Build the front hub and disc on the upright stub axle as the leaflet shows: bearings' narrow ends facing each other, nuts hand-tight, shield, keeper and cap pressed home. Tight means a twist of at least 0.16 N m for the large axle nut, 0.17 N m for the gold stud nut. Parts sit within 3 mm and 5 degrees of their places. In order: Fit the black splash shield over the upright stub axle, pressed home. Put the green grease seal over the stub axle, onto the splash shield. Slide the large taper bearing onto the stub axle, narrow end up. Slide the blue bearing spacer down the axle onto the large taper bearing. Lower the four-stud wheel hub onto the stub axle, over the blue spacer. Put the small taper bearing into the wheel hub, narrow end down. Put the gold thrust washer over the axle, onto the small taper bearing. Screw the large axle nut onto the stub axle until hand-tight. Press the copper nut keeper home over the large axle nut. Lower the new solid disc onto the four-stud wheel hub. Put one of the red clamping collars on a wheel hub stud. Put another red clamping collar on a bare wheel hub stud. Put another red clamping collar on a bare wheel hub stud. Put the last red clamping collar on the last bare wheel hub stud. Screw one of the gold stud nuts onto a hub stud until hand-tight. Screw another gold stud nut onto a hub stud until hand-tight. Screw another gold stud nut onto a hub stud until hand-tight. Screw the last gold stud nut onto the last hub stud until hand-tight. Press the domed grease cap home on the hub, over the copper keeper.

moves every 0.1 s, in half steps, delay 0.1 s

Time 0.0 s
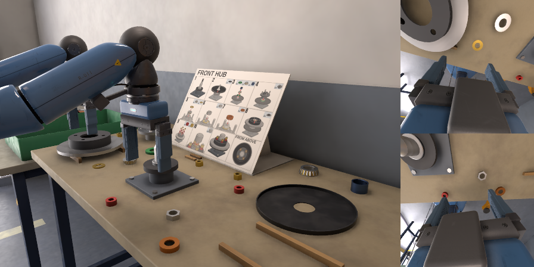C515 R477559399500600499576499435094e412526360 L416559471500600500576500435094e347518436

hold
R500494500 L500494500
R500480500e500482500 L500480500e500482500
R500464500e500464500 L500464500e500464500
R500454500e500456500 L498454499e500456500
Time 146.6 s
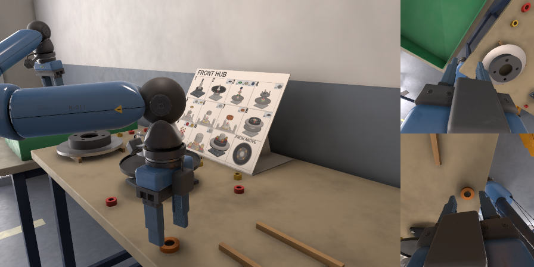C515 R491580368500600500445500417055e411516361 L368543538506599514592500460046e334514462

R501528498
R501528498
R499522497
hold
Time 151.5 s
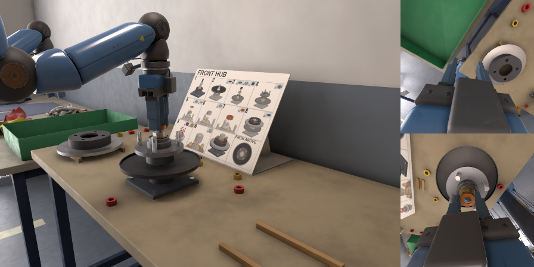C515 R478550437500600499469500405036e422510384 L368543538506599514592500460046e334514462

R500510500
R500508500
R500508500
R500508500
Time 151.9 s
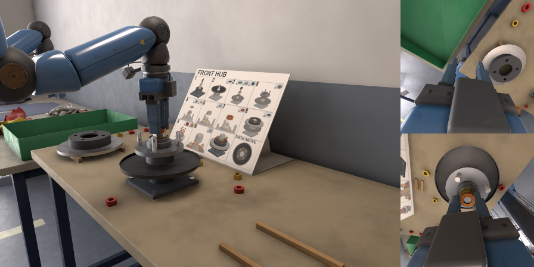C515 R478552437500600499469500405036e422510383 L368543538506599514592500460046e334514462

R498506499
R498504499
hold
hold
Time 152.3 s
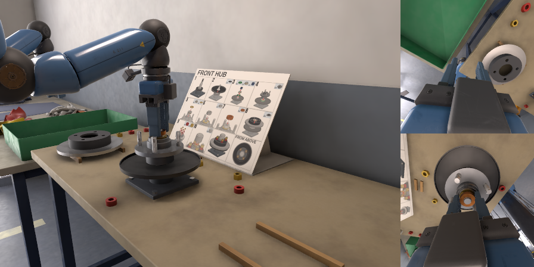C515 R478553437500600500469500405036e421511383 L368543538506599514592500460046e334514462

R500506500
R500512500
R500516500
R500520500
hold
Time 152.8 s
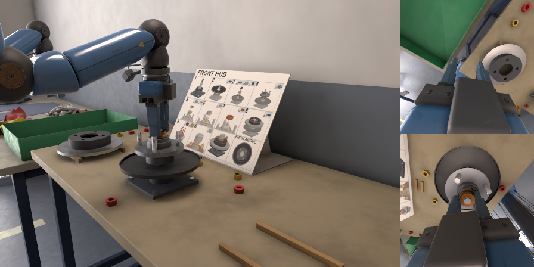C515 R478553437501600500469500405036e422510383 L367542538506599514592500460046e334514462

R498518499
R498510499
R498500499
R498498499
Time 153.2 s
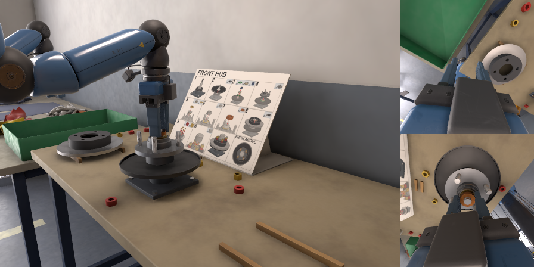C515 R478553437501600500469500405036e421511383 L367543538506599514592500460046e334514462

R498496499
R498494499
hold
hold
R498498499500500500500
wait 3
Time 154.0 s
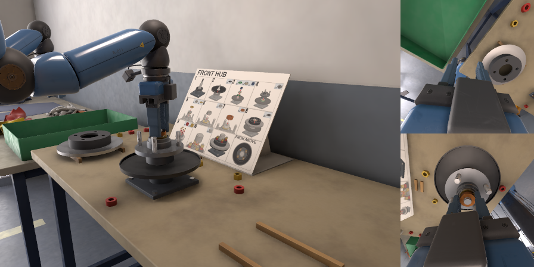C515 R478553437500600500469500405036e421511383 L368543538506599514592500460046e334514462

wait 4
R498498499500500500511
hold
hold
hold
R500500500
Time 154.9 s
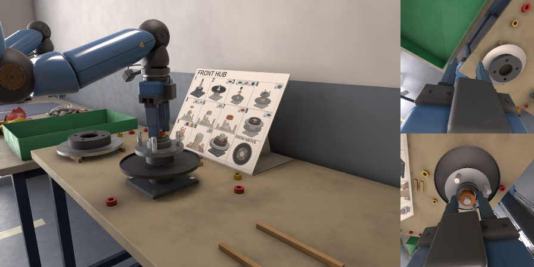C515 R478553437500600500469500405047e421511383 L368543538506599514592500460046e334514462

hold
hold
hold
hold
R494478504500490500540 L506506496500516500540
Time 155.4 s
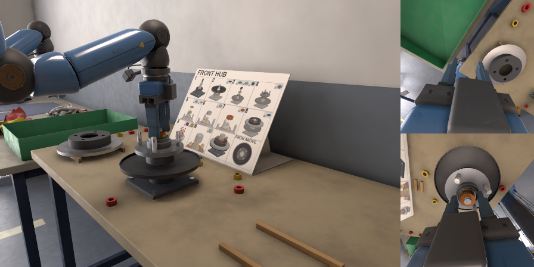C515 R478553437500600500469500405047e421511383 L368543538506599514592500460046e334514462

R487460510498478499540 L512512492497530501540
R479464517498470499540 L514514489497536501540
R474478526500466500540 L516514489497536501540
R472486529500464500537 L516516489499536502531
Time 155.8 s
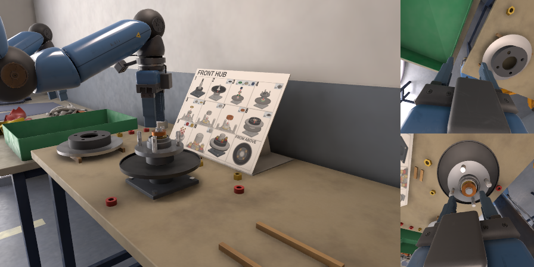C515 R474546441501600499489500401071e421510385 L371546536508599510579500438077e335514461

R470492528500462500500 L515514491499536502500
R470496528500462500500 L516514489497536501500
R470498528500462500500 L516514489497536501500
R470498528500462500500 L513514490499536502500
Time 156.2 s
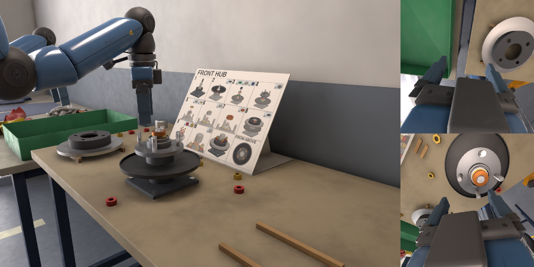C515 R467545447501600499519499402094e419510388 L374549534509599507558500419094e335514461

R468500528502462501500 L513514490499536502500
R468502528502464501500 L516514489499536502500
R470502528500464500500 L516514489499536502500
R470502528500462500500 L515514491499536502500
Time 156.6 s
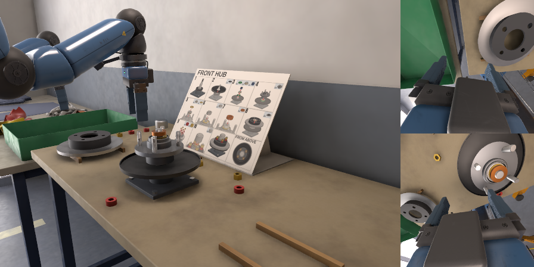C515 R461545453501600500542500409094e417510389 L377552532509599504537500407094e336514461

R470504528500462500500 L513514490499536502500
R470508528500464500500 L514516489499536502500
R470510528502464501500 L516514489499536502500
R471512527502462501500 L515514491499536502500
